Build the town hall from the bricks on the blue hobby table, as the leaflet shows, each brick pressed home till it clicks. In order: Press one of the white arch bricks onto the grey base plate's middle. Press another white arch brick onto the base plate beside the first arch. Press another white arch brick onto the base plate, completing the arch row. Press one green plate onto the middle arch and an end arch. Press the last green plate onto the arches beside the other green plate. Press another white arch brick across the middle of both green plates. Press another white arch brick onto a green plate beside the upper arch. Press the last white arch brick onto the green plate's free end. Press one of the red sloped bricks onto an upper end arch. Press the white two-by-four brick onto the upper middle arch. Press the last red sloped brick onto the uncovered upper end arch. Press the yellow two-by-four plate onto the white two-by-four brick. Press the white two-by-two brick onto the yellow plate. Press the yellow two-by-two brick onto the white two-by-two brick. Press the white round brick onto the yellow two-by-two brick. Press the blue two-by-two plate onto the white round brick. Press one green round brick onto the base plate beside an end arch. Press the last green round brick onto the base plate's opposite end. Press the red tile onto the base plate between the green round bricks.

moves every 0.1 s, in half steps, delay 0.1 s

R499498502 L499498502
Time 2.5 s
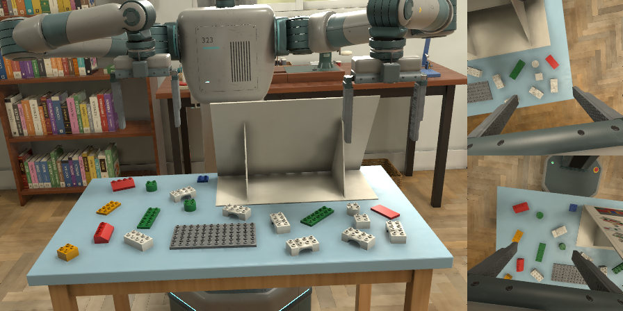C521 R444586532500600500600500496128e364530557 L575585485500600500600500496128e624528554

R499496502 L499496502
R499488502e501492498 L499488502e496492495
R501478503e501482498 L499478502e496482495
R501466503e501468498 L499464502e496468495
R501454503e501458498 L500454504e498456496
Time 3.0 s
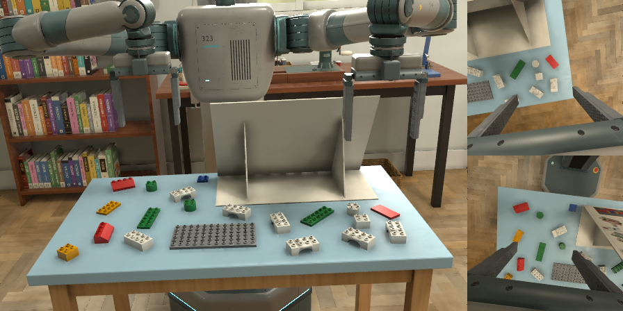C521 R444583532500600500600500496128e364528557 L575583485500600500600500496128e624526554

R499442502e501446498 L500442504e495444497
R499432502e503440499 L501430503e495440497
R499434502e503442499 L499432502e493442496
R501438503e503448499 L499436502e494448494
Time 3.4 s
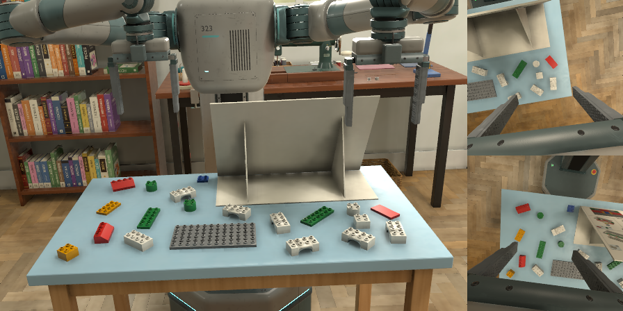C521 R444573532500600500600500496128e364519558 L575573485500600500600500496128e624517554

R501444503e501452498 L499444502e494450494
R499448502e501452498 L499448502e496452495
R499446502e501450498 L499446502e496448495
R499444502e501448498 L498442503e496446495
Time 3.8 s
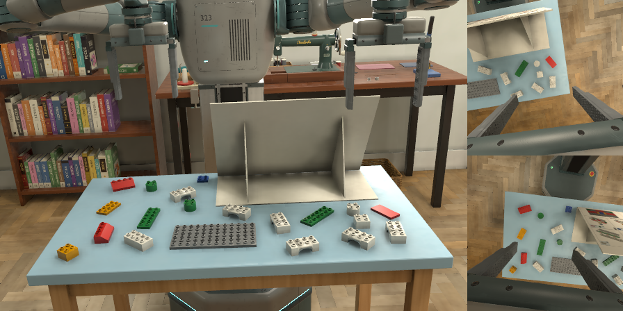C521 R444565532500600500600500496128e364510558 L575565485500600500600500496128e624509554

R500442504e501446498 L498440503e496446495
R500440504e501444498 L498438503e496444495
R500440504e501444498 L501438503e496442495
R499438502e501442498 L501438503e496440495
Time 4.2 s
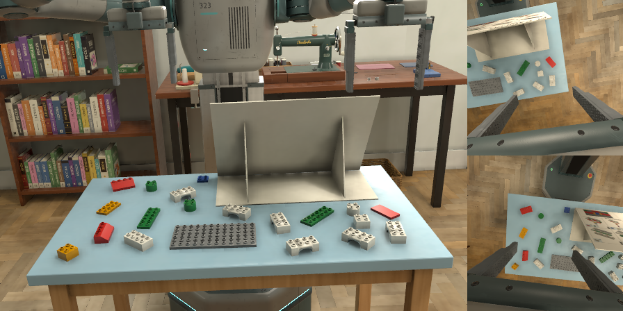C521 R444556532500600500600500496128e364501557 L574555485500600500600500496128e624500554

R499438502e501442498 L501436503e496440495
R499436502e501440498 L499436502e496440495
R499438502e501440498 L499438502e496440495
R499436502e501440498 L499436502e496438495
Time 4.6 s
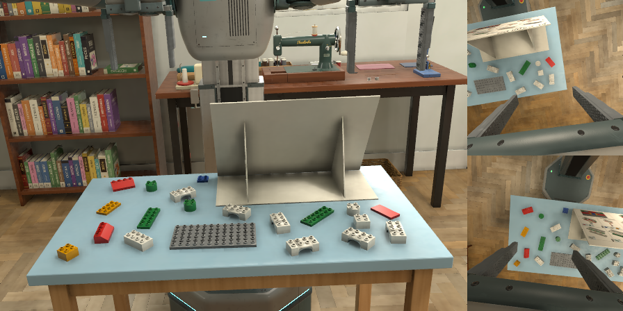C521 R444546532500600500600500496128e364492557 L575546485500600500600500496128e624490554

R501436503e501438498 L499436502e496438495
R501436503e501440498 L498434503e496438495
R501434503e501438498 L498434503e496438495
R499434502e501440498 L500434504e496438495
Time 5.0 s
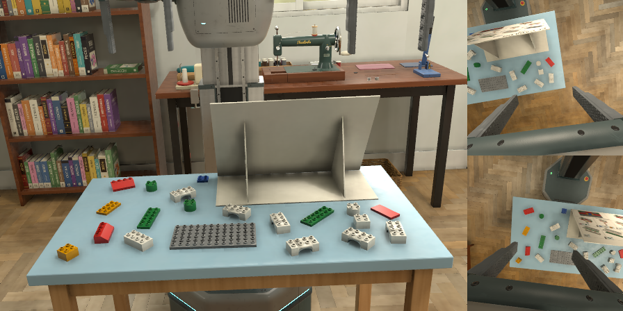C521 R444536532500600500600500496128e364482557 L574536485500600500600500496128e624480554

R499434502e501440498 L501434503e496438495
R499440502e501442498 L501438503e496440495
R500448504e501446498 L499446502e496444495
R500460504e501456498 L499458502e496454495
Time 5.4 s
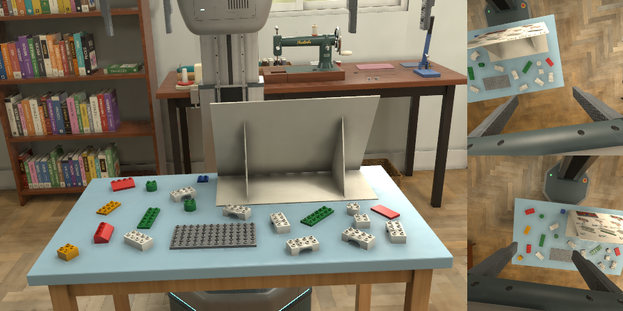C521 R444527532500600500600500496128e364472557 L575526485500600500600500496128e624470554

R498472503 L499472502e496470495
R499484502
hold
hold
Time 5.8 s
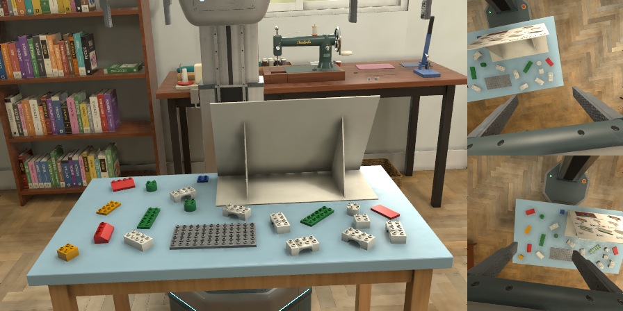C521 R444524532500600500600500496128e364468557 L575523485500600500600500496128e625466554

hold
hold
B501499499
B508496494
B520492485
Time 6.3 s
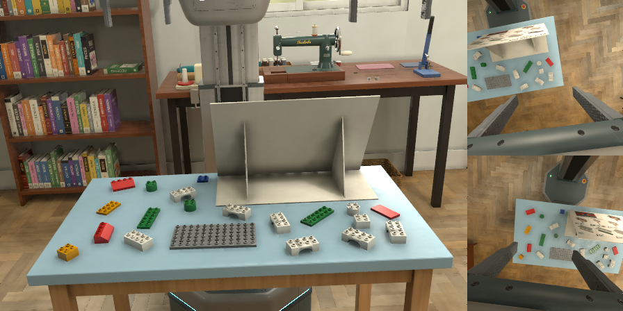C521 R444523532500600500600500496128e363468557 L574523485500600500600500496128e623466552

B531487477
B539483471
B542480468
B541481469
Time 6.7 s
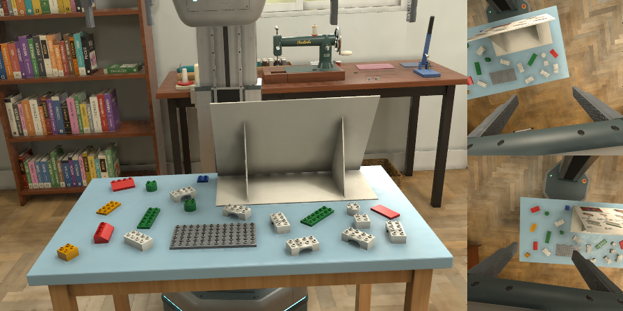C521 R429524522500600500599500489128e349468553 L556523466500600500599500489128e607467527

B534484474
B524489481
B512495490
L510494511
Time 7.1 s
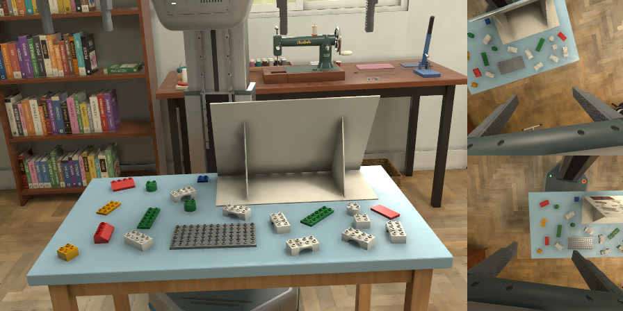C521 R412524514501600500598500482128e337468551 L535523449501600501598499482128e595466511

hold
hold
hold
hold
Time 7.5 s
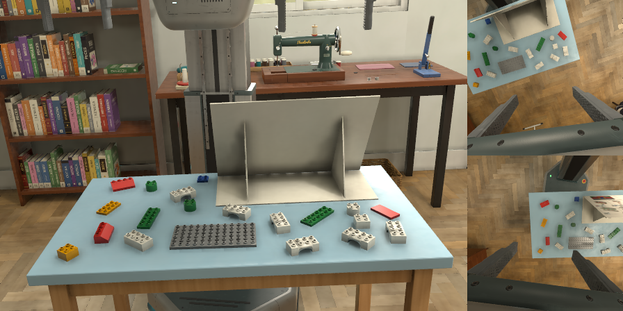C521 R414523516500600500598500482128e338468551 L537522451500600500598500482128e595466511

hold
hold
hold
hold
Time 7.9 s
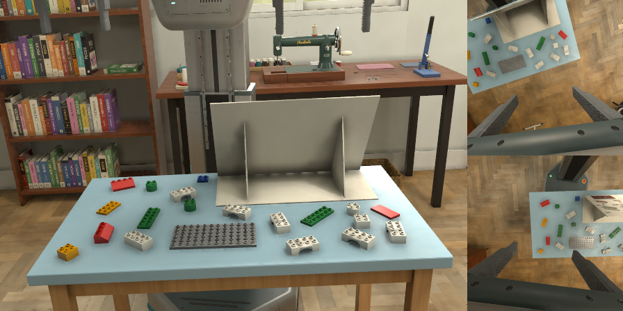C521 R413524515500600500598500482128e338468551 L536523450500600500598500482128e595466511

hold
R499498502
hold
hold
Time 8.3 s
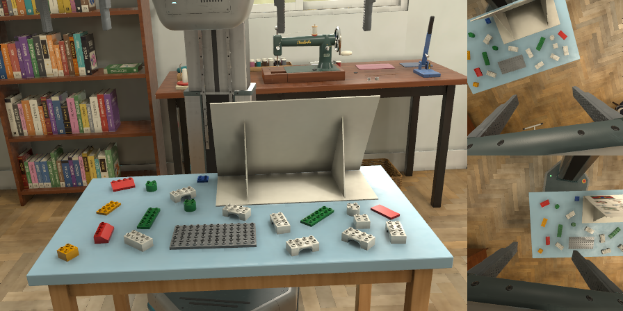C521 R414523515500600500598500482128e338468551 L536523450500600500598500482128e595466511

R506512509500516500460 L499522506500508500460
R515528514500534500460 L498548511500516500460
R525550520500556500460 L496584514500526500460
R531564521500572500460 L495608516500532500460
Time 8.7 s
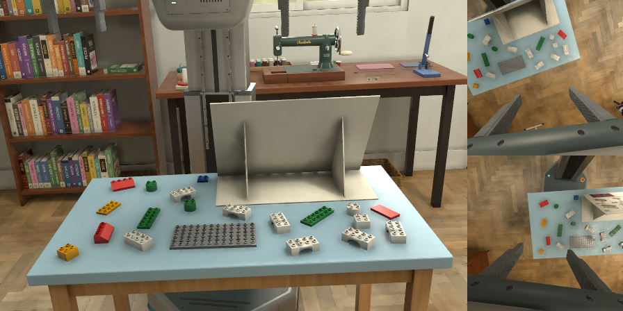C521 R415526516500600500596500472087e338469550 L536527451500600500597500478088e596469511

R535576526500584500469 L493626519500538500460e507560497
R537580527500590500500 L493632519500540500488e507560500
R537580527498592499500e511526481 L493634524500542500500e504560498
R537582527498592499500e523536474 L493634524499542502500e504564498
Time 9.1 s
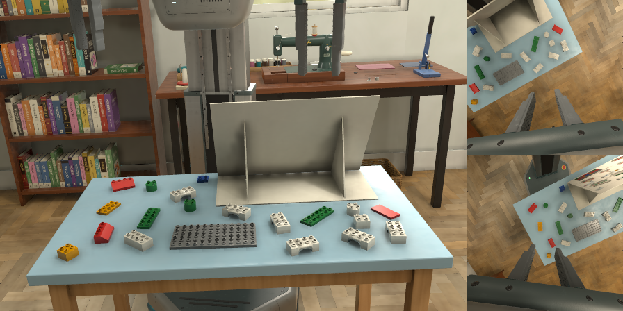C521 R420538519500600500575501434046e341474547 L535547453500600501591500459046e597479511

R538582526500592500500 L493634524499542502500e500564500
R538582523500592500500 L494636525499542502500e495560497
R539582521500592500500 L493636526500542500500e494562499
R537584520498592499500 L493636526498542499500e491566499
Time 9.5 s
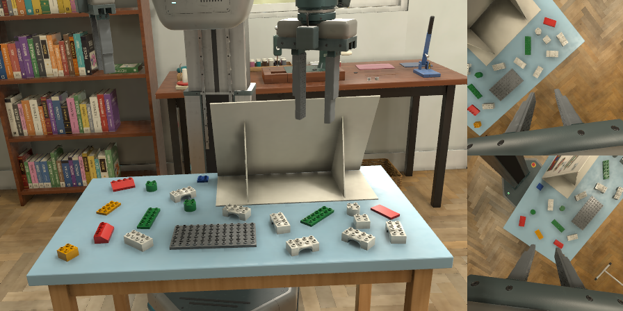C521 R426551523500600500534500406046e345481542 L534568456500600500579500439046e598488511

R536584517498592499500 L492634528498542499500e486564496
R536584517498592499500 L491634527499542502500
R536584517500592500500 L491636527499542502500
R536584517500592500500 L491634527499542502500
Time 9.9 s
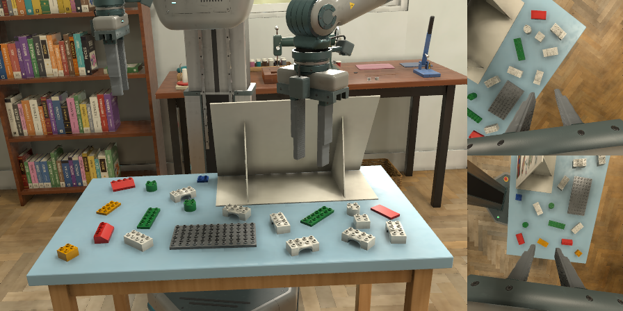C521 R432564525500600500485500401046e350491538 L533590460500600500563500422046e596498511

R536584517498592499500 L492636528498542499500
R536586517498592499500 L492634528498542499500e468564495
R535584519498592499500 L491630527498542499500
R535584519498592499500 L493620524500538500500
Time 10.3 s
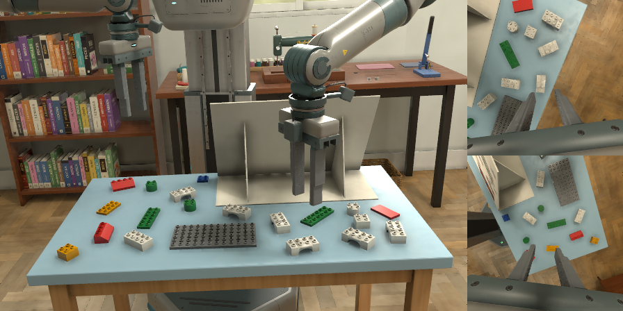C521 R438578527500600500439500421046e355504536 L531612464500600500544500410046e592509510

R535584519500592500500 L495600520500528500500
R537584520500592500500e534590506 L497576517499518502500
R537584520500594500500e535592512 L498544511
R537584520498592499500e535590516
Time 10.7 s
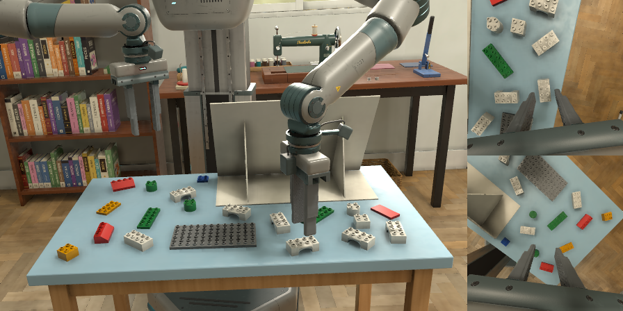C521 R444591530500600501409500460046e361518537 L531628467500600501529501404046e589516511

R536584522498592499500e533592523 L498506503
R536584522498592499500
R536584522498592499500
R537582520500592500500
